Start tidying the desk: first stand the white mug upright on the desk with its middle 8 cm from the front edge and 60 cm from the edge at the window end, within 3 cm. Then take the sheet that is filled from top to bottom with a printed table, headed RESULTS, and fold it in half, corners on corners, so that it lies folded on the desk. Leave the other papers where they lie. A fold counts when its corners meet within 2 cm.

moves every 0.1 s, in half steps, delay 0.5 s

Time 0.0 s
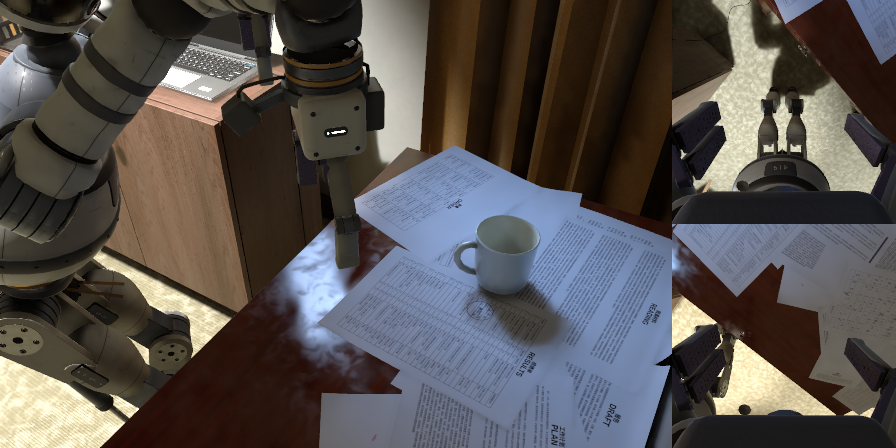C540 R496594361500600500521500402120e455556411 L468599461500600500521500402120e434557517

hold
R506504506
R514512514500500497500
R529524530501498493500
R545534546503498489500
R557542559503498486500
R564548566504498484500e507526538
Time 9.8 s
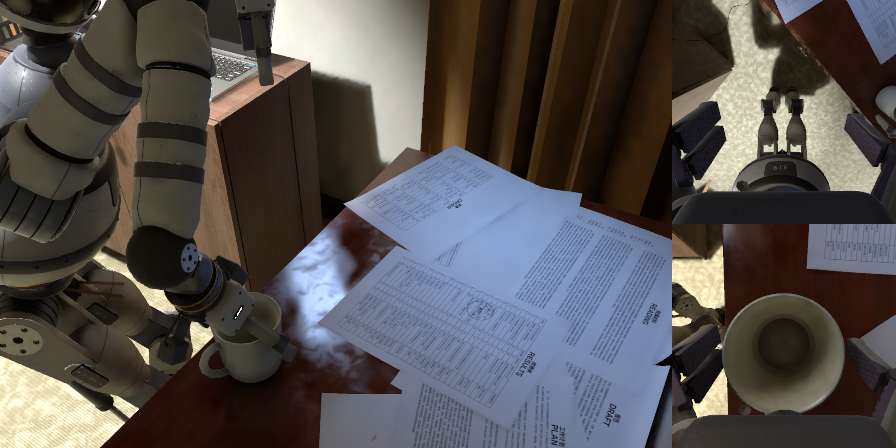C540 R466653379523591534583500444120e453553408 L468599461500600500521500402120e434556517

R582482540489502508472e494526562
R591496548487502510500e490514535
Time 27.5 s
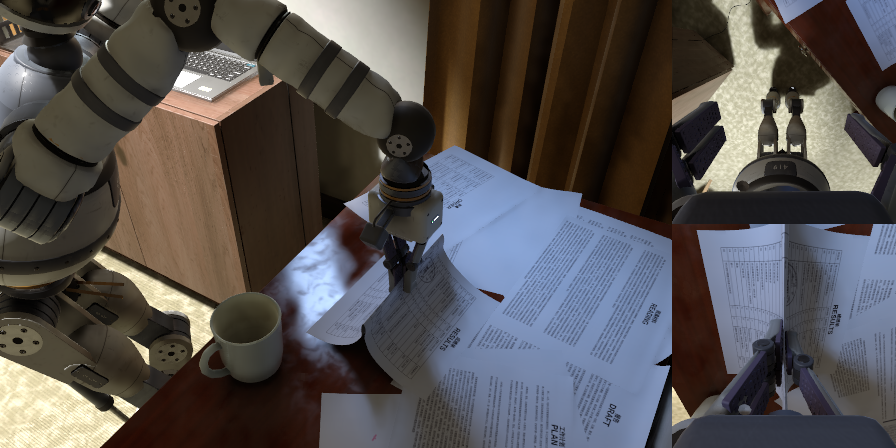C540 R519648398503600498581496442002e459561413 L468599461500600500521500402120e434557517

R511476497490496487500
R507490499496498493500
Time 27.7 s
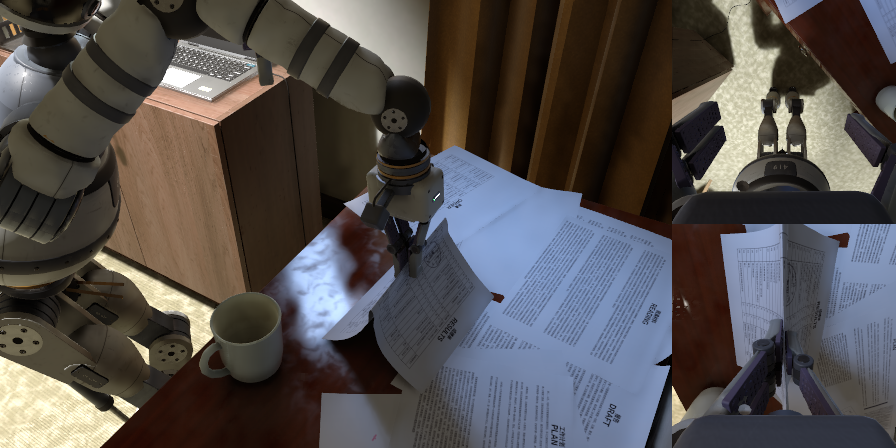C540 R521640398512599493583486445002e454556416 L468599461500600500521500402120e434557517

hold
R500500500
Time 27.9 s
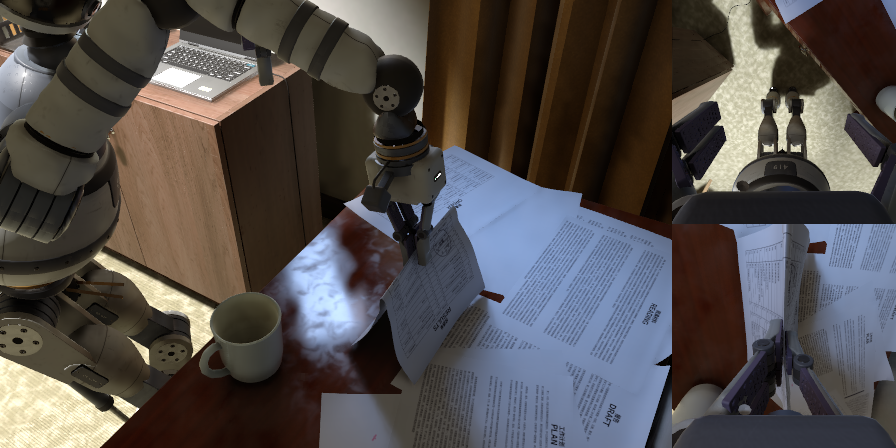C540 R523634397521597488583476449002e450554419 L468599461500600500521500402120e434557517

hold
hold
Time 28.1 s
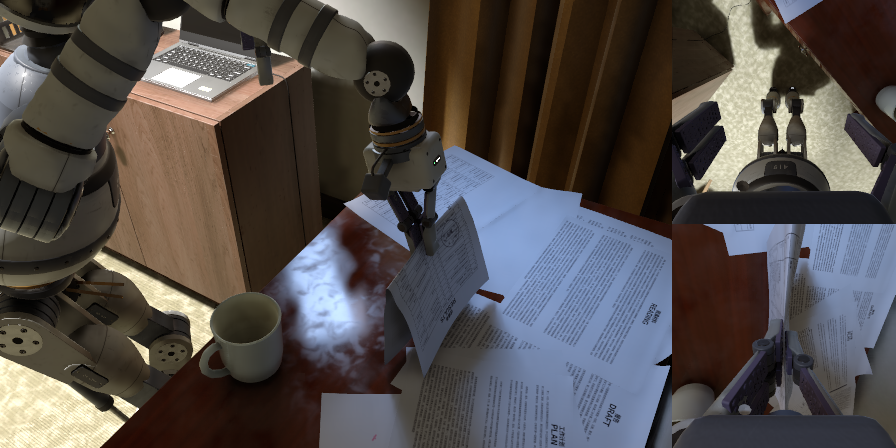C540 R525632397525596485582470451002e448554421 L468599461500600500521500402120e434557517

hold
hold
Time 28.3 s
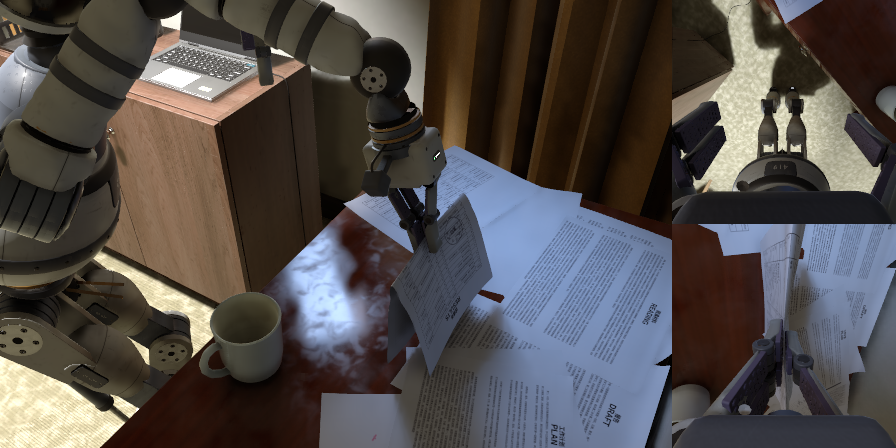C540 R525631397527595485582469452002e448553421 L468599461500600500521500402120e434557517

R503500500496498496500
R507500499493498490500
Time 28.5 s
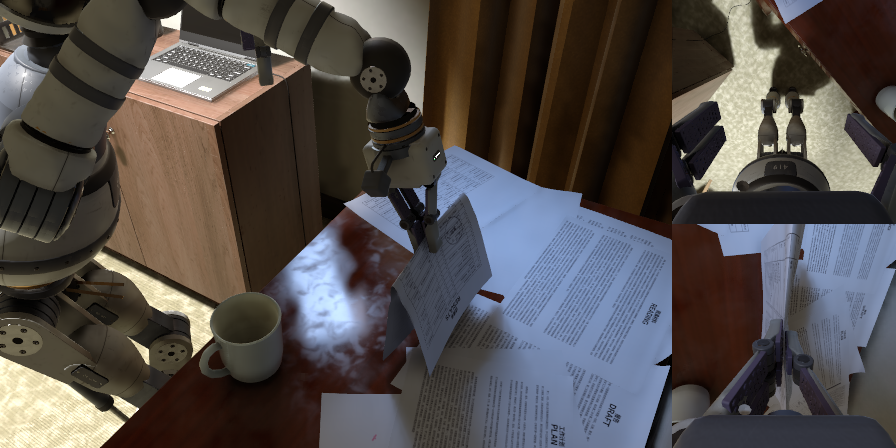C540 R525631397527595485582469452002e448553421 L468599461500600500521500402120e434557517

R511500497490496482500
R516500496488496473500
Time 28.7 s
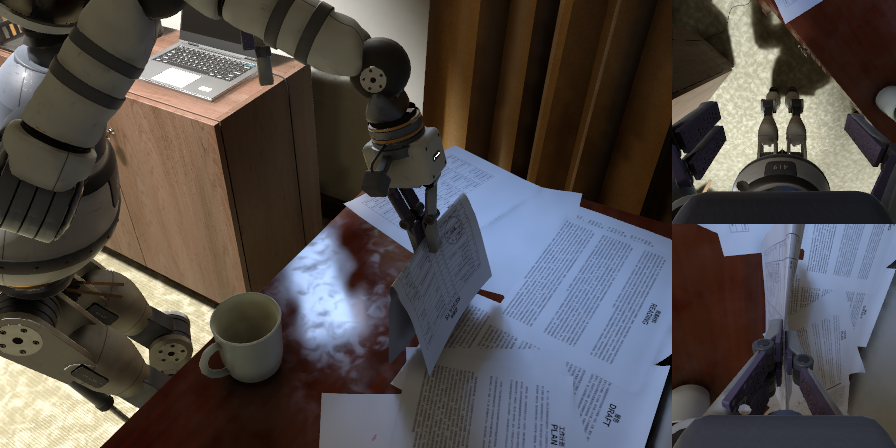C540 R525631397527595485582469452002e448553421 L468599461500600500521500402120e434557517

R517502495483494469500
R518500496482494467500e479498521
